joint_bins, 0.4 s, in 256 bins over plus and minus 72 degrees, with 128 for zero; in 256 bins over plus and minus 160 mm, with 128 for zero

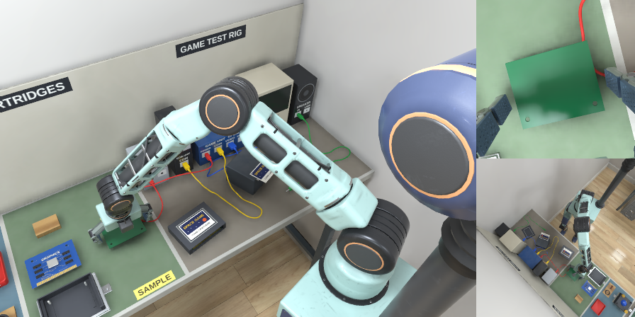R joints -12 56 26 90 -62 37 88, 592 251 28, 31 -6 -95, -21 -98 -1, 130. Torso joints 437. Base. Camera -37 451 965, 46 -50 -73, -71 -70 3

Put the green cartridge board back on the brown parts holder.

97 122 98 148 78 119 200 239 128 128 128 128
